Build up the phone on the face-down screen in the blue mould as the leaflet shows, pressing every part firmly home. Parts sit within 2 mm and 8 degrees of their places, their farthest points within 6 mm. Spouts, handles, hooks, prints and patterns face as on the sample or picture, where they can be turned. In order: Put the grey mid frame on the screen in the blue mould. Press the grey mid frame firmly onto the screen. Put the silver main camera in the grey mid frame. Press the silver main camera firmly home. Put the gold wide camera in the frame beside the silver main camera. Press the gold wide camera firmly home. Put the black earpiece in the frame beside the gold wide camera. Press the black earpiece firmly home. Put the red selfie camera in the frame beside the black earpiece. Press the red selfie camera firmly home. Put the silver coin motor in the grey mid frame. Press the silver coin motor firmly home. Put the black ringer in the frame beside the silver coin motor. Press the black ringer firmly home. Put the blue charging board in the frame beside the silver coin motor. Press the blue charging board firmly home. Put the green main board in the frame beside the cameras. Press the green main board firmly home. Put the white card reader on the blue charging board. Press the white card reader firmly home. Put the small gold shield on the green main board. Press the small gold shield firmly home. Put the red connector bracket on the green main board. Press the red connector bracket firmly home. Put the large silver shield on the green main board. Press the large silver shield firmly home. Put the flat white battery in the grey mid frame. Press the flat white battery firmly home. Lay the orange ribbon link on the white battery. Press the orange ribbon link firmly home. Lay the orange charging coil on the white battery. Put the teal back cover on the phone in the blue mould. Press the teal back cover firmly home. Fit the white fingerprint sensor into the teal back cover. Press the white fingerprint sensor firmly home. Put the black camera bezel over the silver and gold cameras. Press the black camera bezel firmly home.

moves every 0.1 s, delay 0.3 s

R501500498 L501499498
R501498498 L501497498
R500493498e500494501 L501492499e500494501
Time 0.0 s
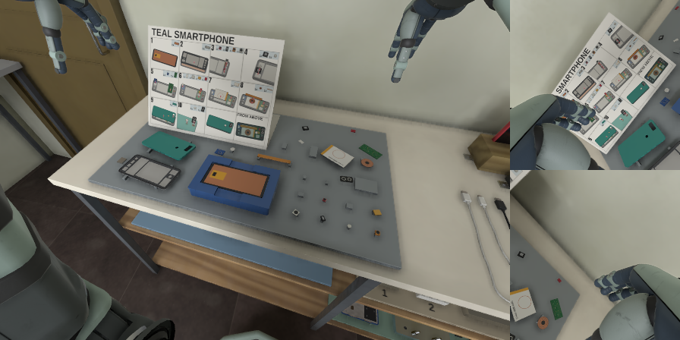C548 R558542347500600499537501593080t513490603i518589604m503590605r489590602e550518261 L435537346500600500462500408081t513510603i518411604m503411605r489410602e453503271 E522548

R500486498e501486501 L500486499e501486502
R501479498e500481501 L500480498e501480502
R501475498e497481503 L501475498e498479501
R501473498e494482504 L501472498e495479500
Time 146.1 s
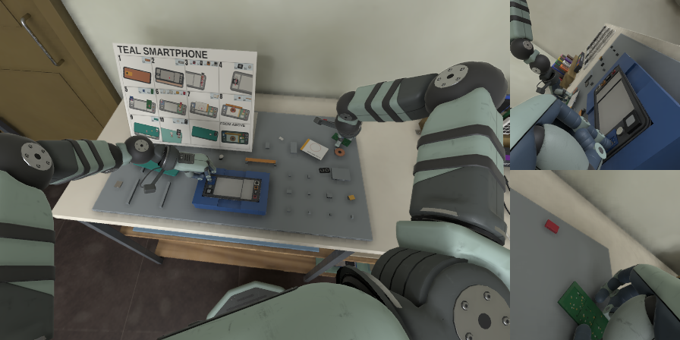C557 R577656381501600500566500575018t514518590i514561592m506537562r492534555e578558321 L467645336531595503405531494000t518463567i514459605m505464562r492467556e421562290 E482557

Rt500501500i500497500 L500497499i500501500
Rt500501499i500498499 L500492500
Rt500503499i500497499m500500497r500500498 L500489501
L500491503
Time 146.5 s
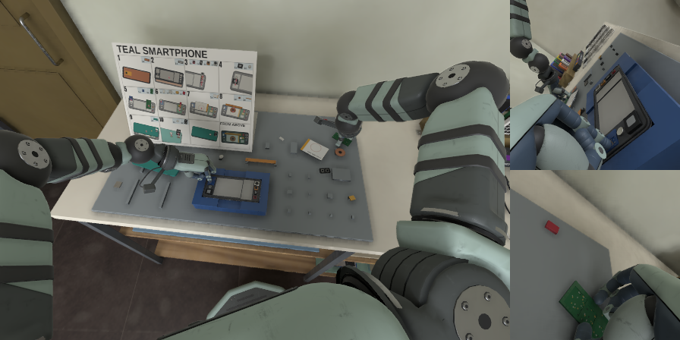C557 R577656380501600499566500575015t514520591i514558592m506537562r492534555e578557319 L467644335530595502405530493000t518463567i514459605m505464562r492467556e421560289 E482557

Rr500500497 L499494505
Rm500500497 L499497504
hold
Rm500500497r500500498
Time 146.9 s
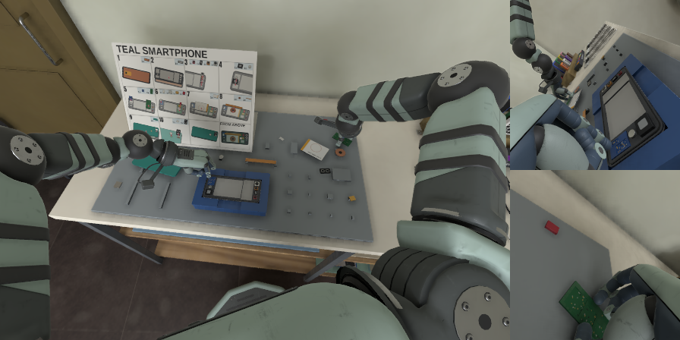C557 R577656380501600499566500575015t514520591i514558592m506537559r492534554e579557319 L467641336529596502405529493000t518463567i514460604m505464562r492467556e422557288 E482557

hold
hold
R499496499501499500500m500500498r500501498 L500494495499497501500
R498491498500498500500 L500488489498493503500
R493485494500494500500t501505498i501495498 L499486481497488505500
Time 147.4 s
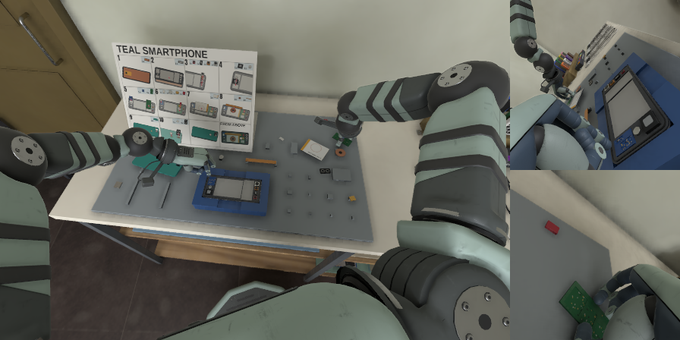C557 R577656380501600499566500575015t514520591i514558592m506537556r492534551e579557319 L467641337529596502405529493000t518463567i514460604m505464562r492467556e422558288 E482557

R485482488500489500500 L499488473496484506500
R473483481500482499500r500501499 L499491468496481507500
R464485476500476499500e509486490 L499493466496479508500
R459488473500472499500e512489489 L499496465496478508500
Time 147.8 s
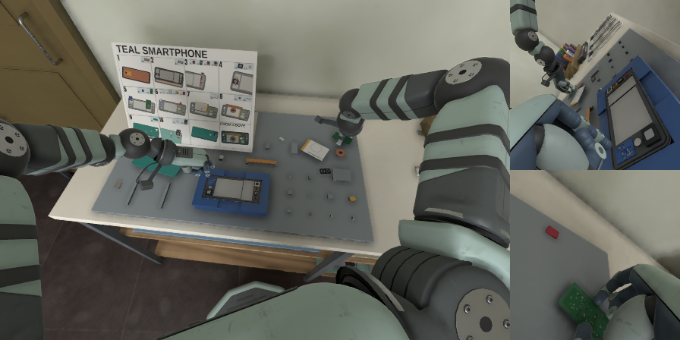C557 R576653379501600499562500578015t514520591i514558592m506537554r492535549e581554317 L467637333525597502405525482000t518463567i514460604m505464562r492467556e423548285 E482557

R458490473499470500500 L499498465496478508500e514472484
R459492474499469500500 L499501467497480508500
R461494474499469499500 L499503470498483507500
R462496475499469499500 L499505476499487505500
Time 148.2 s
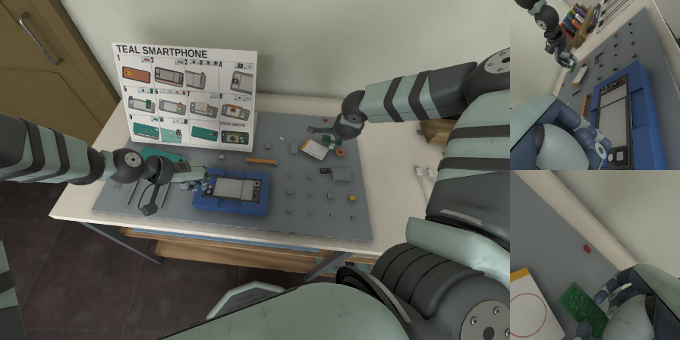C557 R562647370502600500534499594015t515520591i514558592m506537554r492535548e585548312 L467634320513599502412513453000t518463567i514460604m505464562r492467556e430530279 E482557

R463497476499470500500 L499506483500491503500
R462497476499470500500 L499504491500496502500
R463497475499470500500e500502500
R463497475499469500500e498502502
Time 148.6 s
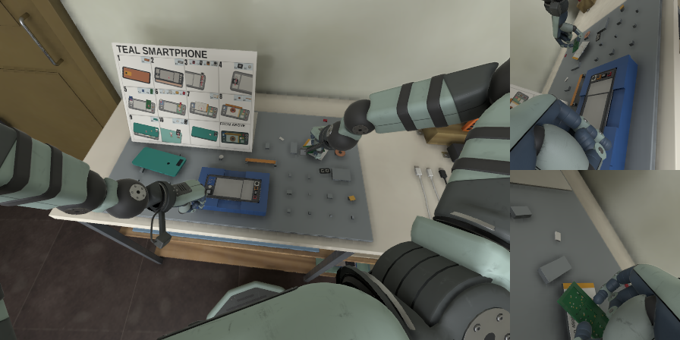C557 R545644359504600500488501599015t515520591i514558592m506537554r492536548e588545309 L466636307503600501427503432000t518463567i514460604m505464562r492467556e436523275 E482557

R463498475499469500500e492501506
R462499475499469499500e486500509
R461500474499470499500
R459500473498470500500
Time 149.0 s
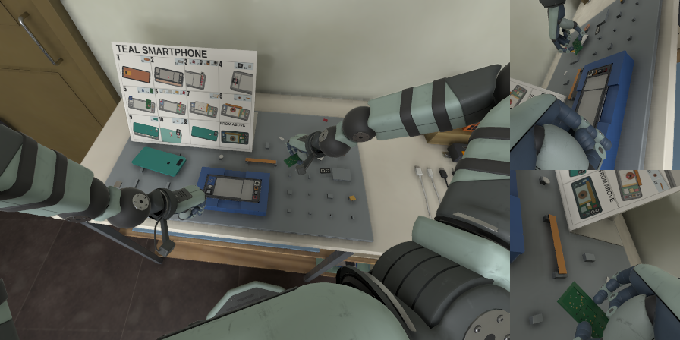C557 R529643349504600500445502584015t515520591i514558592m506537554r492536548e588545309 L466636305501600501429501430000t518463567i514460604m505464562r492467556e437523274 E482557

R458500472498470500500
R459502473499472499500
R462504475499476499500
R471505481499482500500
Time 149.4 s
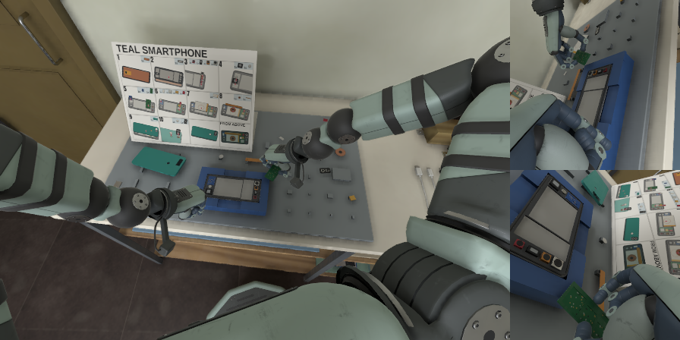C557 R512643338505600500414504551015t515520591i514558592m506537554r492536548e581544313 L466636305501600501429501430000t518463567i514460604m505464562r492467556e437522274 E482557

R481506487499488500500
R490504493
R497501497500499501500
hold
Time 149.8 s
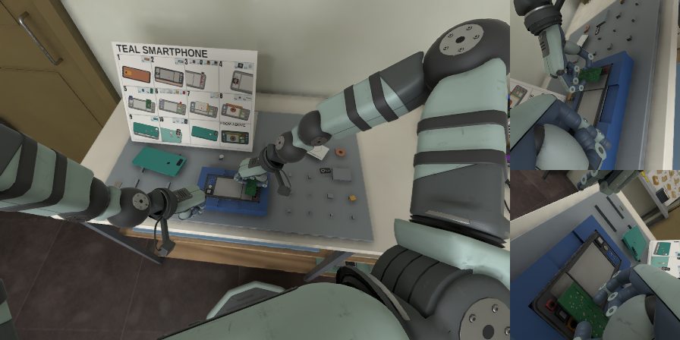C557 R497645328506600499402506517015t515520591i514558592m506537554r492536548e567544319 L466636305501600501429501430000t518463567i514460604m505464562r492467556e438522274 E482557

R501500499500500500500
R501500499499500500500
R501500500494499501500
R502501501490499501500
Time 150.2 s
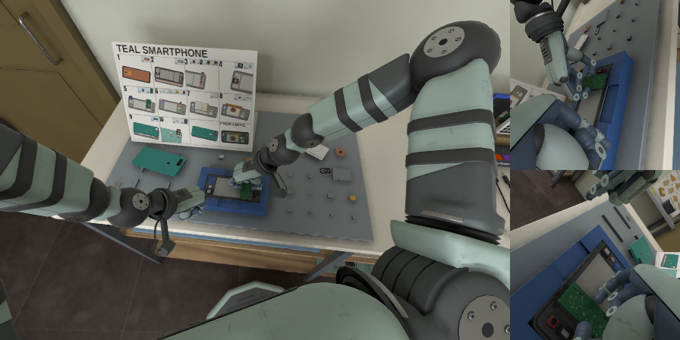C557 R494646327505600499401505512015t515520591i514558592m506537554r492536548e565545320 L466636305501600501429501430000t518463567i514460604m505464562r492467556e437522274 E482557

R502500501493499501500
R501500500
R500501499
R500502498
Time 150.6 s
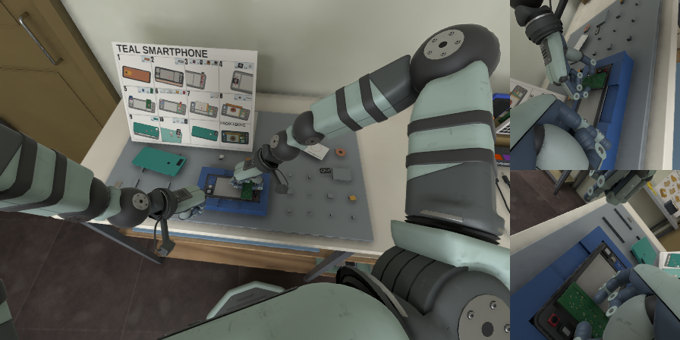C557 R495646327504600491401505510015t515520591i514558592m506537554r492536548e566546320 L466636305501600501429502430000t518463567i514460604m505464562r492467556e438522274 E482557

R500502498
R500502499
hold
Rt499504499
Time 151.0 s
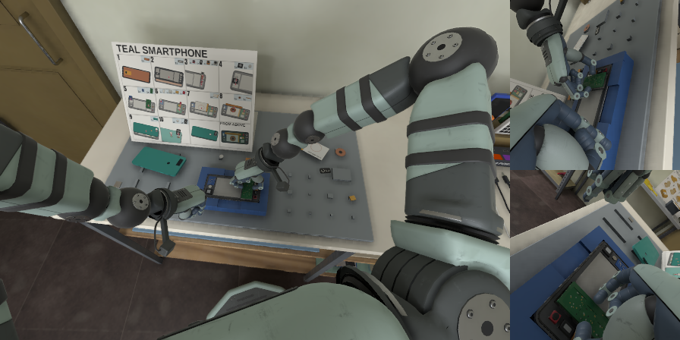C557 R495647327504599490401505510015t515520591i514558592m506537554r492536548e566547320 L466636305501600501429502430000t518463567i514460604m505464562r492467556e437522274 E482557

hold
hold
R500499499
R500498499
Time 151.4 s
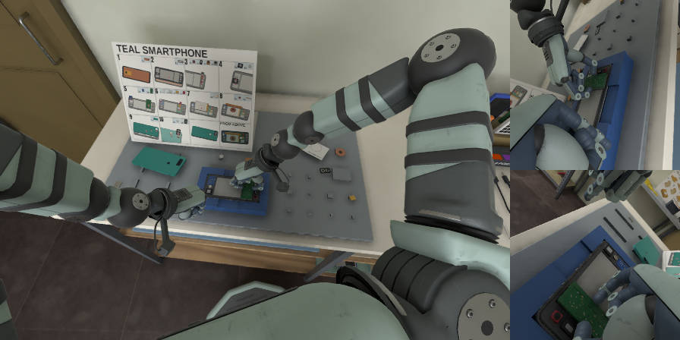C557 R495647327504599490401505510014t515520590i514558592m506537554r492536548e566547320 L466636305501600501429502430000t518463567i514460604m505464562r492467556e437523274 E482557

R500497499
hold
hold
hold
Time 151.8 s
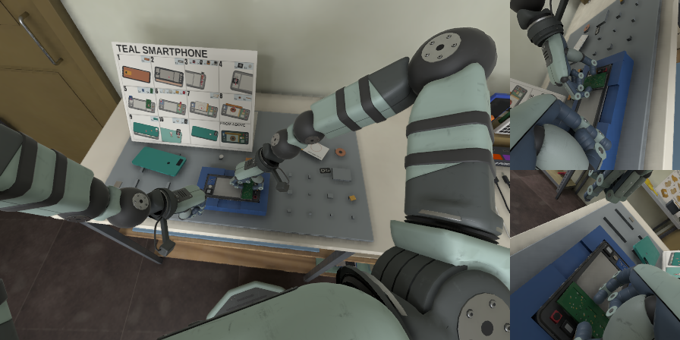C557 R495647327504599490401505510015t514520591i514558592m506537554r492536548e566547320 L466636305501600501429501430000t518463567i514460604m505464562r492467556e437523274 E482557

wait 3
R500499498
R500499497
hold
hold
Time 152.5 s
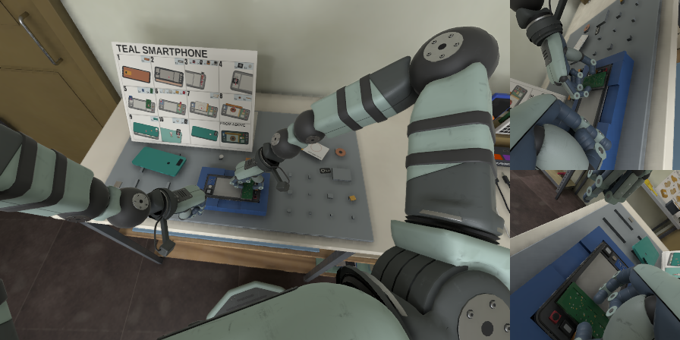C557 R495647327504599490401505510015t514520591i514558592m506537554r492536548e566546320 L466636305501600501429501430000t518463567i514460604m505464562r492467556e437522274 E482557

hold
R499500500499502499500
R499500500498503499500
R499501499
hold
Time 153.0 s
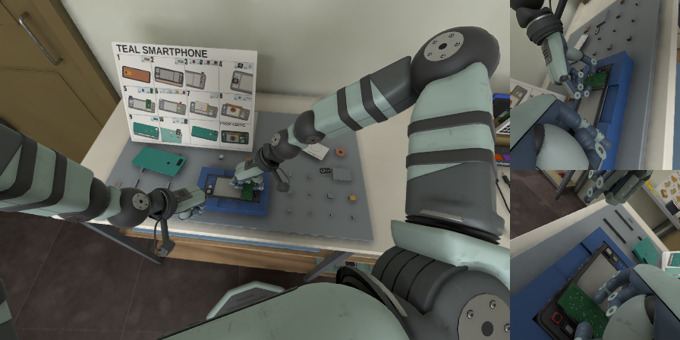C557 R495646326504599490401505510015t514520591i514558592m506537554r492536548e566546320 L466636305501600501429501430000t518463567i514460604m505464562r492467556e437522274 E482557

R500501499
R500501499
R500501499
hold
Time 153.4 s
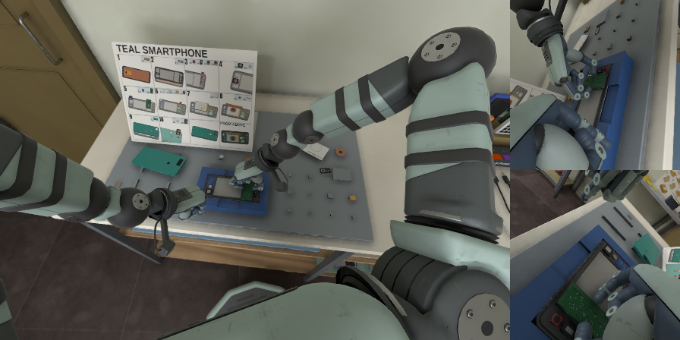C557 R495647327505599488401506512015t514520591i514558592m506537554r492536548e566547320 L466636305501600501429501430000t518463567i514460604m505464562r492467556e437522274 E482557

hold
Rt500502499i500497499
Rt500500501i500499500
Rt500499500i500501500
hold
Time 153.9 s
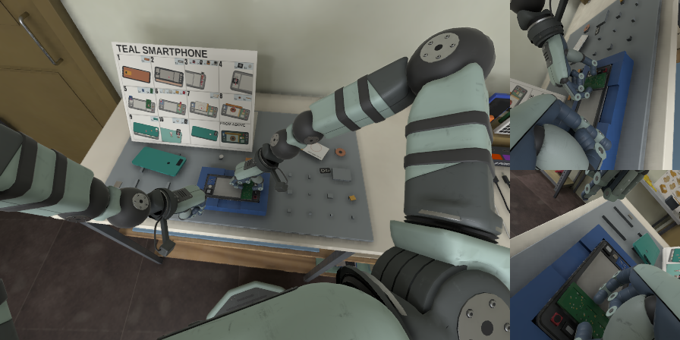C557 R495647327505599488401506512015t514520591i514558592m506537554r492536548e565547320 L466636305501600501429502430000t518463567i514460604m505464562r492467556e437523274 E482557

Rt500498500i500502500
hold
hold
Rt500498501
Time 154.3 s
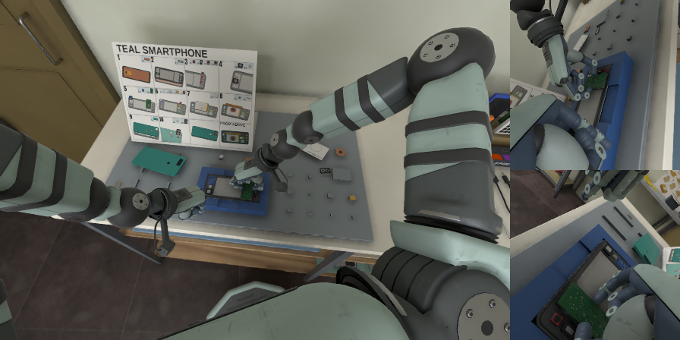C557 R495647327505599488401506512015t514520590i514559592m506537554r492536548e565547320 L466636305501600501429501430000t518463567i514460604m505464562r492467556e437523274 E482557

Rt499498501
hold
Rt499498501
R501498499
R501494499500501500500t500498501e505500499
R503492504501502500500 L503498501
R506491512501504500500t501501500m500500504r500499503 L509495505501500498500
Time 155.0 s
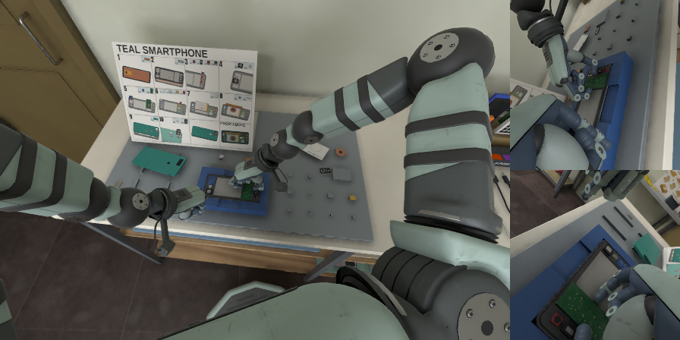C557 R495647327505599488401506512017t514518590i514560592m506537554r492536548e565547320 L466636305501600501429502430000t518463567i514460604m505464562r492467556e437522274 E482557

R513492522501507500500t500504499i500496499m499500508r500498507 L517494511503500496500
R518494533502510500500t501506499i501495500 L525496518505500495500
R522497541503513500500i501495500 L534500523507500494500
R524500545504516500500i500497500m500500502 L539503528509500492500
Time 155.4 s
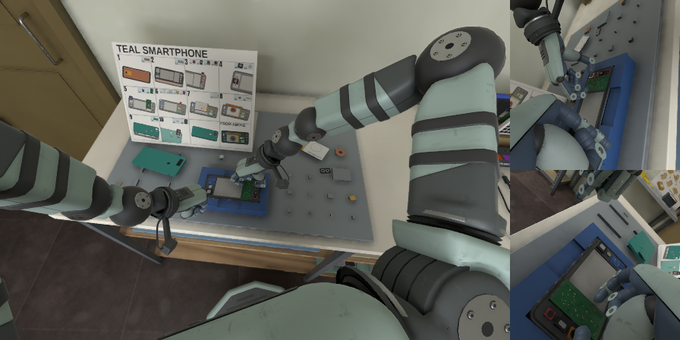C557 R497645329505599488401506516019t514517591i514560592m506537555r492535549e568546319 L468636306502600502429503430000t518463567i514460604m505464562r492467556e438522274 E482557

R525501546504518500500t500502500 L539507528509500491500
R525503546504518500500t500502500 L535511524507500492500e501529520
R524504545504518500500t500500499i501498499m500500499 L526513517506500494500e495529518
R524506545504518500500t500499500i500499500m501500500 L515514511504500496500e495525514
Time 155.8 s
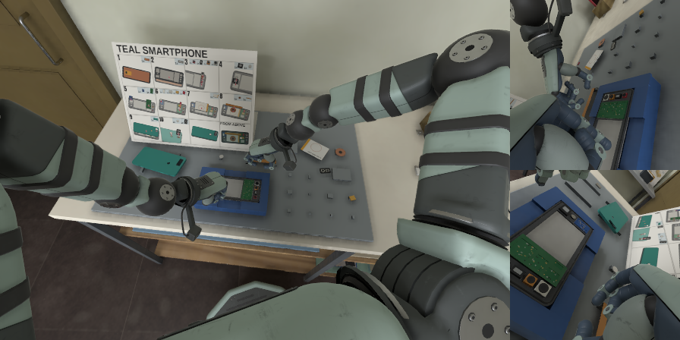C557 R505644346502600491406505534011t514522590i515555592m505537562r492533555e574547318 L481635317511599511430516431000t518463567i514460604m505464562r492467556e442527279 E482557

R523509543504517500500t500499500i500499500m501500500 L506511505502500498500e498517509
R521512539503514500500t500503499i500497499m500500499r500500499
R517513531503511500500t500501500i500501500m499500500r500500501 L501500498501500500500
R511514519502508500500r500500501 L500499498
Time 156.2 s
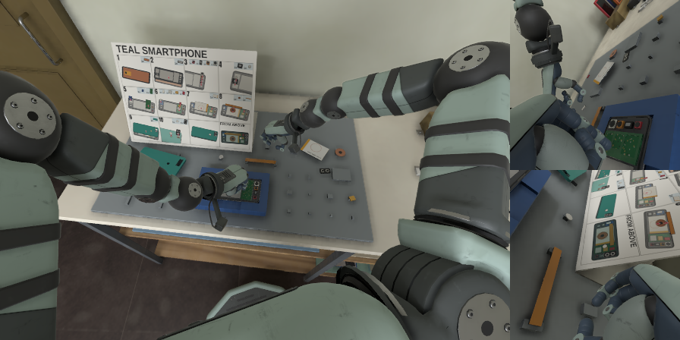C557 R516646366501600496419503558009t514523590i515554591m505537562r492534555e576551318 L493641325520596519432528432000t518463567i514460604m505464562r492467556e442538286 E482557

R505511509501505500500t500500501m500500501
R501505503501502500500
hold
hold
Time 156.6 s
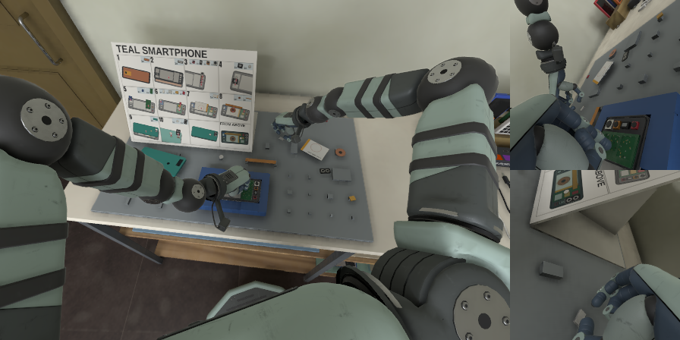C557 R523652380500600499430500571008t514525590i515554591m505536562r492533555e574557320 L494642326521596520432529433000t518463567i514460604m505464562r492467556e442540287 E482557

hold
hold
L500502499
L500505500500501500500
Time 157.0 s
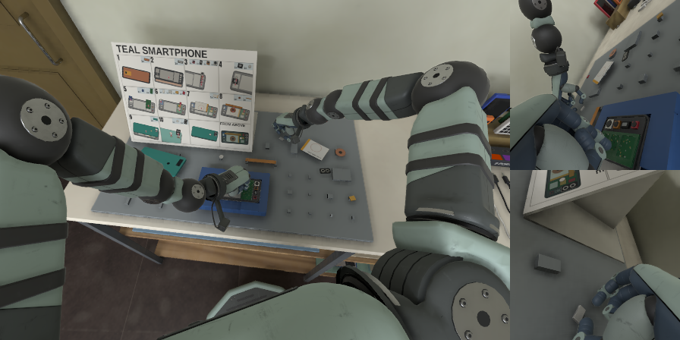C557 R524653381500600500431500573008t514525591i515554591m505536562r492534556e574559321 L494642326521596520432529433000t518463567i514460604m505464562r492467556e442540287 E482557

L500507499
L499508499
L499508498
L498510497
L498513498i500498501
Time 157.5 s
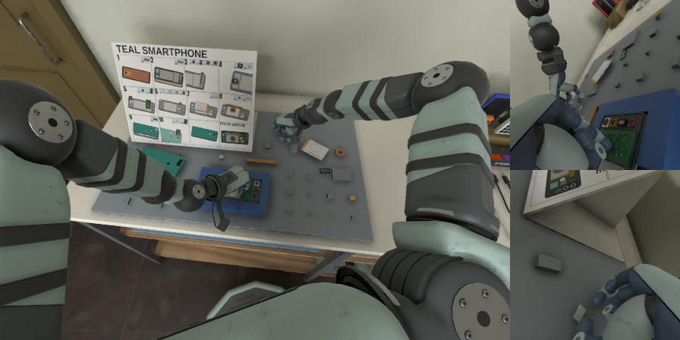C557 R524653381500600500431500573008t514525591i515554591m505536562r492534556e574559321 L494644326521596520432529433000t518463567i514460604m505464562r492467556e442542288 E482557

L498515498
R499502499 L498516498
R498504499 L498517498
R498503499
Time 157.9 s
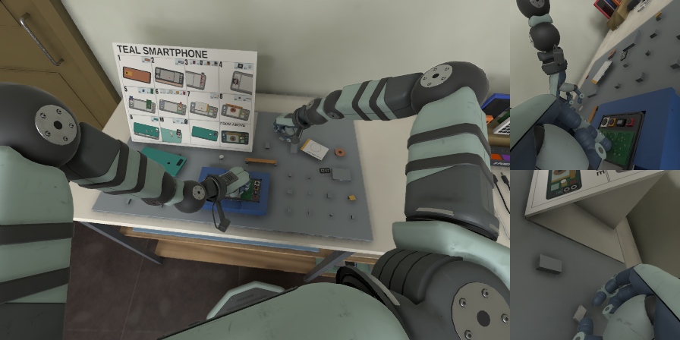C557 R524653382500600500431500573008t514525591i515554591m505536562r492534556e574559322 L495645327522595521432531433000t518463567i515461604m505464562r492467556e442544289 E482557

Li499497501
R500500501 L500500501500500500500
hold
hold
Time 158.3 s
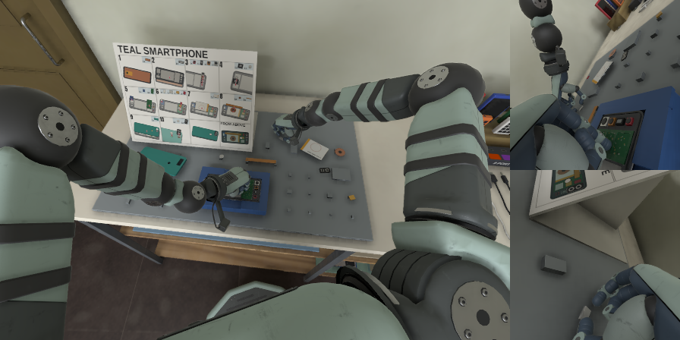C557 R523654382500600500431500573008t514525591i515554591m505536562r492534556e574560323 L495645327523595521432531433000t518463567i515461604m505464562r492467556e441545290 E482557

R500498498 Li500499500
hold
hold
R499500498 L499500496499500502500i499498501
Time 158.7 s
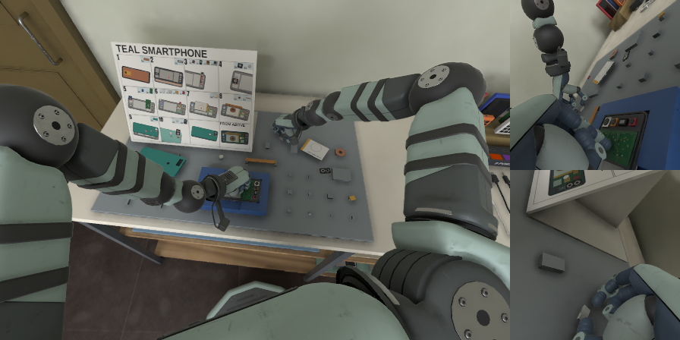C557 R523655381500600500431500573008t514525591i515554591m505536562r492534556e574559321 L495644327524595521433532433000t518463567i514460605m505464562r492467556e441544288 E482557

R499501497 L498498495498501503500i499497501
L498494496
R500500497 L498491498i500501500
R499500498 L496491502i501504499
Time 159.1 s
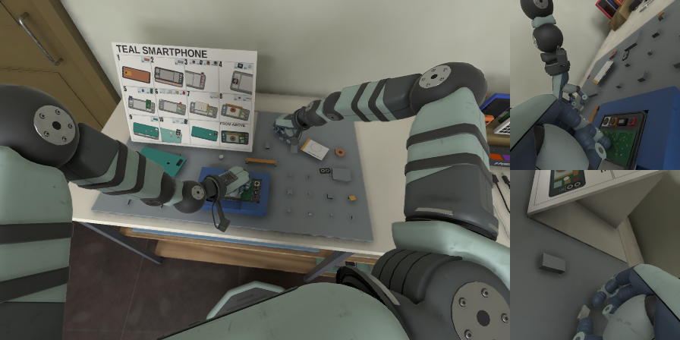C557 R523655381500600500431500573008t514525591i515554591m505536562r492534556e574559321 L494644326522595521432531433000t518463567i514457605m505464562r492467556e442543288 E482557

L494494504
L495497503
hold
hold
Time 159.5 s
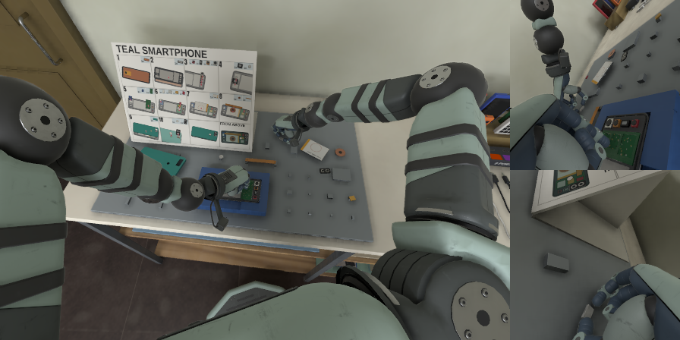C557 R523655380500600500431500573008t514525591i515554591m505536562r492534556e574559321 L493642326521596519431528433000t518463567i514457606m505464562r492467556e442540287 E482557

hold
R500499499
R500500500t500502500i500499500
Rt500505500i500495500
hold
